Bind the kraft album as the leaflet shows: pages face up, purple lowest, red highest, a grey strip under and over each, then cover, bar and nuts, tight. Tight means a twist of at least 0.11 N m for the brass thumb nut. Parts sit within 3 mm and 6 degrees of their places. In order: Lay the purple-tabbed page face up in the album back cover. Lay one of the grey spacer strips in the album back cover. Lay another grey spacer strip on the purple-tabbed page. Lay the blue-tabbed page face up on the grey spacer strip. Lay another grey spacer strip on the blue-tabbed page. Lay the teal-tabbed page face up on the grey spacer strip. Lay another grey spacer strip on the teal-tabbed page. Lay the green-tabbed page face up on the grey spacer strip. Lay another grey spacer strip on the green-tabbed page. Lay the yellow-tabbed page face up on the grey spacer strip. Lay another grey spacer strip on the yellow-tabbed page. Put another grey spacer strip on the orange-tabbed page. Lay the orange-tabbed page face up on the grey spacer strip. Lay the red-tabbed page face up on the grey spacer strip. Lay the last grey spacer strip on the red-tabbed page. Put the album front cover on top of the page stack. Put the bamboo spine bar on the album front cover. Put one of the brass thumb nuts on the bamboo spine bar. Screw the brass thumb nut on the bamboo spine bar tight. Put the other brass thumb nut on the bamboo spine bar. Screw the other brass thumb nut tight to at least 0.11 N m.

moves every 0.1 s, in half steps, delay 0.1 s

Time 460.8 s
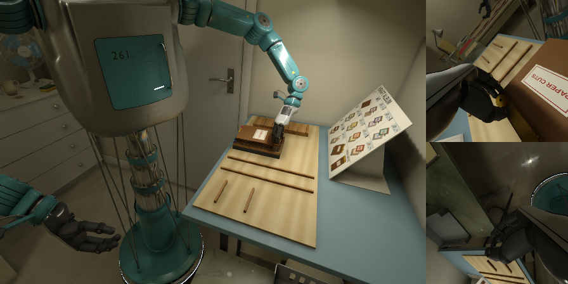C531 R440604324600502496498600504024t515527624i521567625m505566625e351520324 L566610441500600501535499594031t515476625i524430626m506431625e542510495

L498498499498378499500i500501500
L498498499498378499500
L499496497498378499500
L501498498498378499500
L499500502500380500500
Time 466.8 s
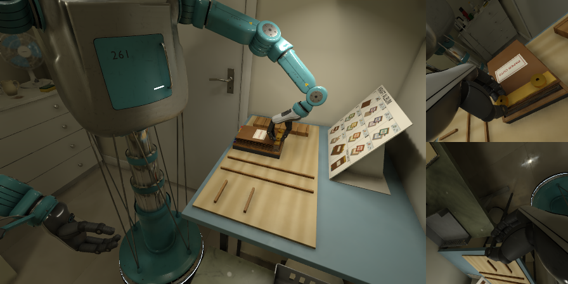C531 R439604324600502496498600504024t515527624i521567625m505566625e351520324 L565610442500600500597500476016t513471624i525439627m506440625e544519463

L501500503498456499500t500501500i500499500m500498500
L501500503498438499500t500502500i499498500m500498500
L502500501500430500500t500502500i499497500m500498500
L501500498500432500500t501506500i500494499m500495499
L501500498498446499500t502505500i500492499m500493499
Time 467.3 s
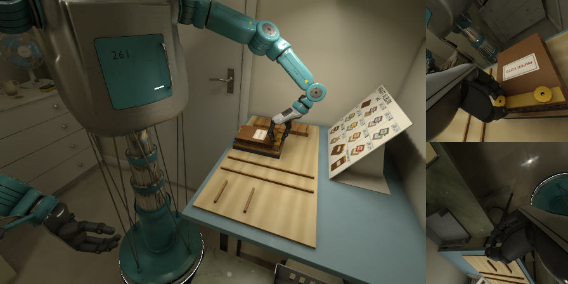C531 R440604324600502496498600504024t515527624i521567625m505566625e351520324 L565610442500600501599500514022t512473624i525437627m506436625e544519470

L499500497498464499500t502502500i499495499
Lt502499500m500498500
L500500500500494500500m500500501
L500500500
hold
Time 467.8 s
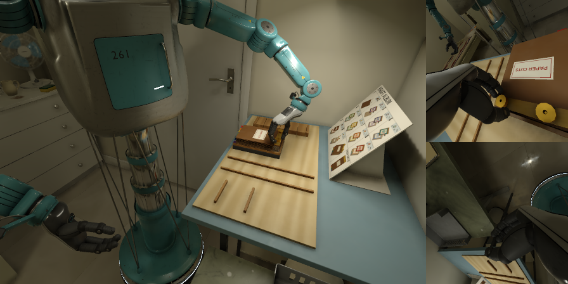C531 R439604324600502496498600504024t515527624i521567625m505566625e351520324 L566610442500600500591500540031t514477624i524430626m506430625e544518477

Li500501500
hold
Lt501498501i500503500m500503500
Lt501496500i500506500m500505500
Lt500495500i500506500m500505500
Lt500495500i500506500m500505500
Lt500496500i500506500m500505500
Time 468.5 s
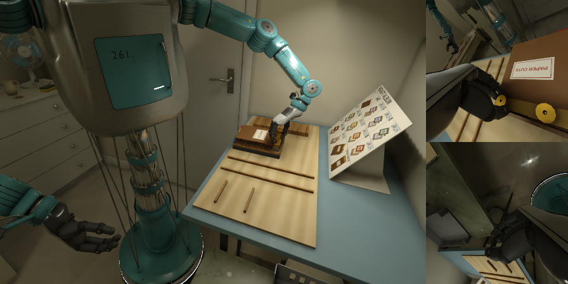C531 R440604324600502496498600504024t515527624i521567625m505566625e351520324 L566610442500600500591500541021t515472624i524436626m506435625e544518477

Lt500501500i500501500m500506500
Lt501491498i499505498m500504498
Lt502481494i498510496m500507496
Lt502477492i498511496m499509495
Lt502483494i499509497m499508496
hold
Lt502484495i498509497
L500498500500502500500m500507497
L500498500500514500500
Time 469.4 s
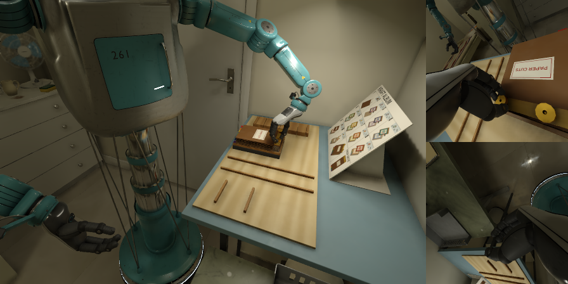C531 R440604324600502496498600504024t515527624i521567625m505566625e351520324 L566610442500600500591500541015t515469624i524439625m506438625e544518477

L501498498500530500500
L501500498500544500500
L500500500500554500500
L500500500500556500500t499481494i498511497m500508497
L500500500500556500500t497479493i498512496m500509496
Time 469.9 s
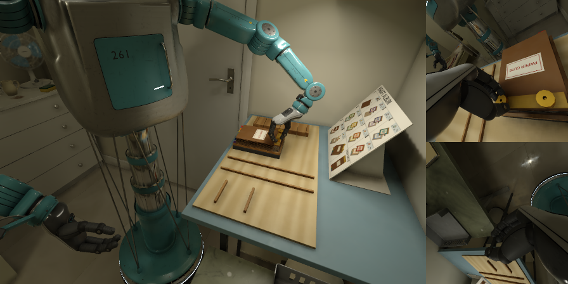C531 R440604324600502496498600504024t515527624i521567625m505566625e351520324 L566610441500600500599500513015t519469624i524438625m506439625e544519470

L500500500500548500500t496477491i498514495m500510495
L500498500500536500500
L500498500500520500500t493478491m500509496
hold
Lt491479492
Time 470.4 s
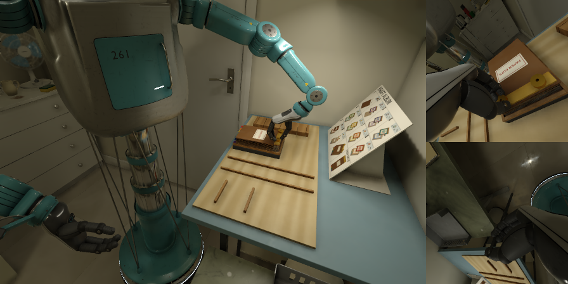C531 R440604324600502496498600504024t515527624i521567625m505566625e351520324 L565610442500600500597500477013t522467624i523438626m505440624e544520464

hold
Lt490479492
hold
Lt495489497i499506498m501505498
L501500498500502500500t501500500i500499500m500501500
Lt501501500i500498500m500499500
Lt500501500i500498500
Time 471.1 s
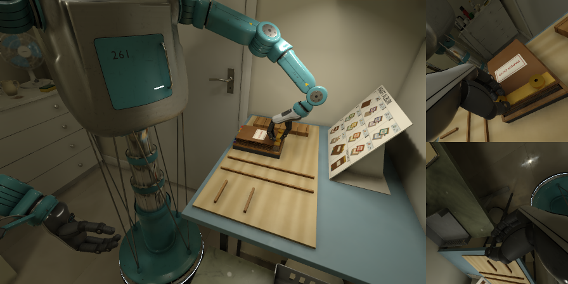C531 R439604324600502496498600504024t515527624i521567625m505566625e351520324 L566610442500600500597500476015t522468624i524438626m505438625e544520464

Lt499502500i500498500m500498500
L500500500t499503500i500498500m500498500
Lt497507500i499493500m500494500
Lt496505500i499495500m501494500
Lt496503500i500497500m501496500
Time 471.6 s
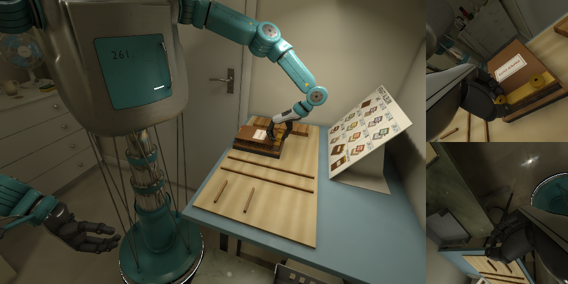C531 R439604324600502496498600504024t515527624i521567625m505566625e351520324 L566610442500600500597500476026t520474624i524432626m505433625e544520464

Lt497501500m501499500
L500500500500494500500t498500500
L500500500500486500500t498500500e504494502
L500500500500470500500
L500500500500450500500
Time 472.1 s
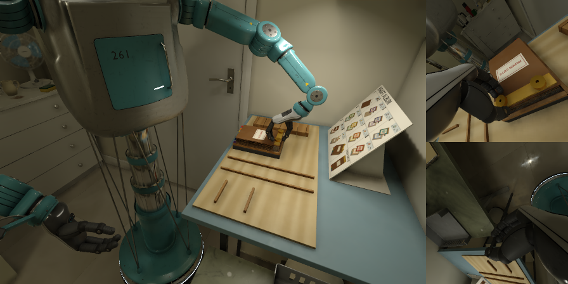C531 R439604324600502496498600504024t515527624i521567625m505566625e351520324 L566610441500600500599500486030t515475624i524431626m506431625e545519465

L499500502500436500500
L500500500500432500500
L500500500500442500500
L500500500500458500500
L500500500500476500500
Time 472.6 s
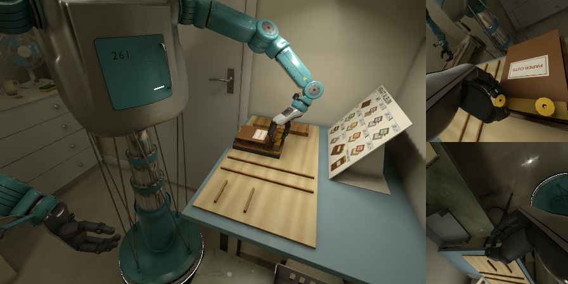C531 R439604324600502496498600504024t515527624i521567625m505566625e351520324 L566610442500600501593500537030t515475624i524431626m506431625e545517475

hold
hold
Lt500498500i500504499m500502500
Lt500496500i500506499m500504500
L500500500i500505500m500504500
Lt500496500i500504500m500504500
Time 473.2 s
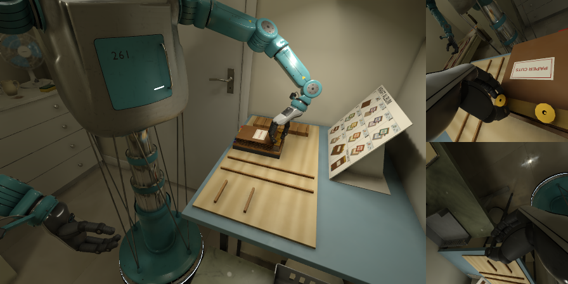C531 R440604324600502496498600504024t515527624i521567625m505566625e351520324 L566610442500600500591500541025t515474624i524434625m506432625e545517476

Lt500497500i500504500m500504500
Lt500497500i500499500m500505500
Li499502499m500501499
L500500500t501488496i498507498m500505497
Lt501483494i498510497m500507496
hold
Lm500508497
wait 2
Lt502484495
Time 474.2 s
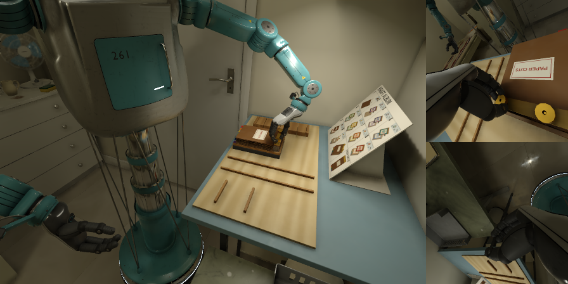C531 R440604324600502496498600504024t515527624i521567625m505566625e351520324 L565610442500600500591500541016t515469624i524438625m506437624e545517476

L501498498500502500500
L501498498500514500500
L500498500500530500500
L500500500500544500500
L500500500500554500500
L499500502500558500500t498482494i499510497
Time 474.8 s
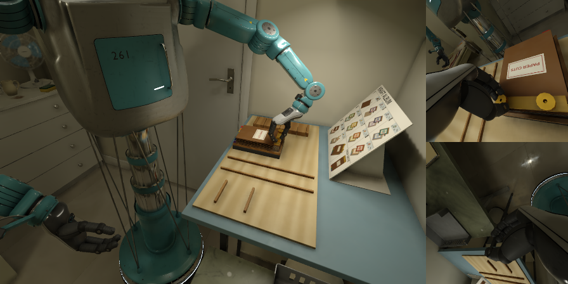C531 R440604324600502496498600504024t515527624i521567625m505566625e351520324 L566610441500600500598500518016t518469624i523438625m506438624e545518472

L499498502500556500500t497479493i499511497m500508497
L500498500500546500500t496477491i499512496m499510496
L500500500500536500500
L500500500500520500500t494478491i498512496m500509496
L499498497500508500500
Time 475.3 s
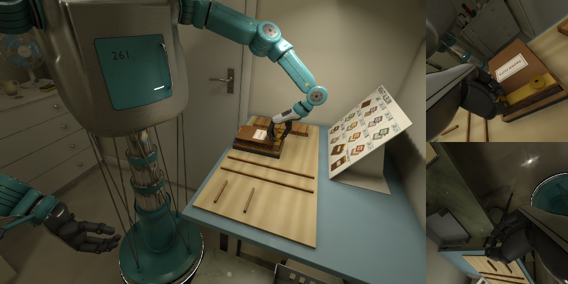C531 R440604324600502496498600504024t515527624i521567625m505566625e351520324 L566610442500600500597500477012t521467623i525440625m505439624e544519464

hold
Lt492479492i498510497
hold
Lt495489496i499505498m500505498
Lt500499500i500500499m500501500
Lt500501500i500499500m500499500
Lt499501500i500499500m500498500
Lt499501500i499498500m500497500
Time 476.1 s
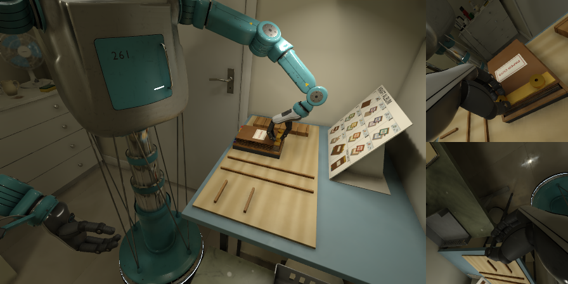C531 R440604324600502496498600504024t515527624i521567625m505566625e351520324 L566610442500600500597500476016t522469624i525438625m505437625e544519463

Lt499502500i499498500m500497500
L500500500t496506500i499494500m500495500
Lt494507500i499493500m501496500
Lt494505500i500496500
Lt497502500
L500500500500496500500
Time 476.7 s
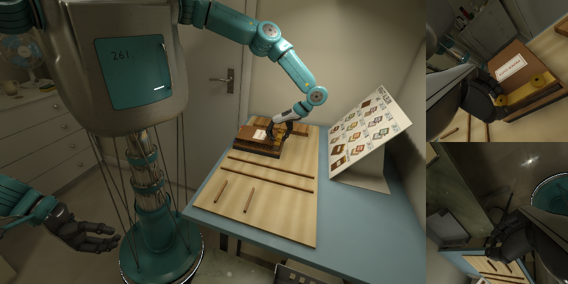C531 R439604324600502496498600504024t515527624i521567625m505566625e351520324 L566610441500600500597500476030t516476624i524430625m506431625e544519463

L500500500500488500500
L500500500500472500500
L500500500500454500500
L500500500500432500500
L499502502500412500500
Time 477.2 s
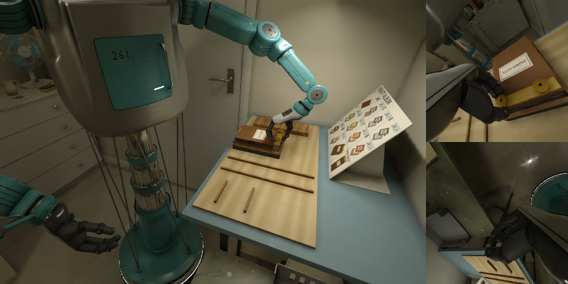C531 R439604324600502496498600504024t515527624i521567625m505566625e351520324 L566610441500600500600500495030t516476624i524431625m506431625e545519466

L501500503500396500500
L500500500500386500500e493468597
L500498500498382499500
L500498500498380499500
L500498500498382499500
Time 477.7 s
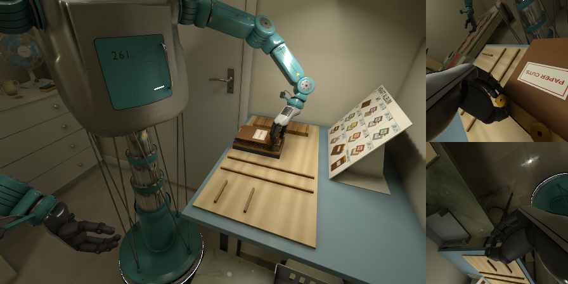C531 R440604324600502496498600504024t515527624i521567625m505566625e351520324 L565611441500600501565499576030t516476624i524431625m506431625e543514488

L500500500498388499500
L500500500498400499500
L500498500498418499500
L500498500498442499500
L500498500498462499500
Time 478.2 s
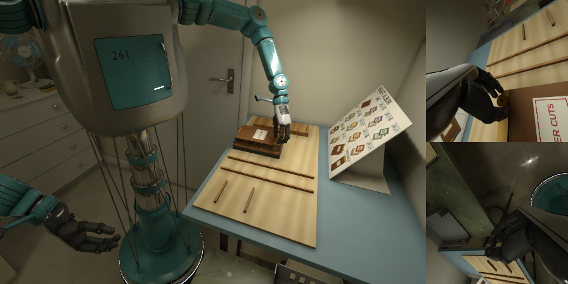C531 R439604324600502496498600504024t515527624i521567625m505566625e351520324 L566610441500600500472500596030t516476624i524431625m506431625e539505503

L500500500500480500500
L500500500500492500500
L498500499
hold
hold
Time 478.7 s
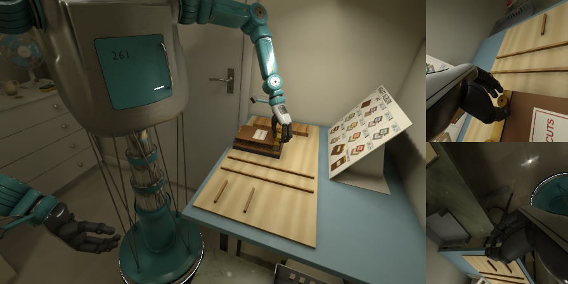C531 R440604324600502496498600504024t515527624i521567625m505566625e351520324 L566610441500600500459500591030t516476624i524431625m506431625e539505502

Lt499498500i500502500m500501500
Lt499496500i500504500m500504500
hold
Lt500497500i500504500m500504500
Lt500497500i500504500m500504500
Lt500497500i500504500
